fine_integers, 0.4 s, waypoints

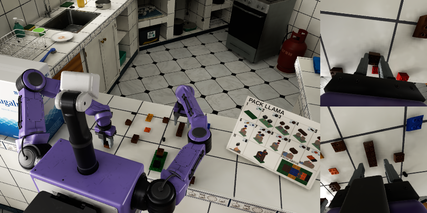R 657 -159 71, 0 0 -100, 7 -100 0, 58. L 414 167 33, 1 0 -100, -1 -100 0, 30. Base. Camera -381 -397 1084, 72 25 -65, 34 -94 2
65717,-15948,7095,-31370,-1178,5,5840,41367,16720,3345,31387,-145,82,3040,0,0,0

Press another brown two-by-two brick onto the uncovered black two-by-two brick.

65644,-15953,7156,-31371,-1178,-6,5840,40789,8643,7100,31388,257,36,0,3,0,-1
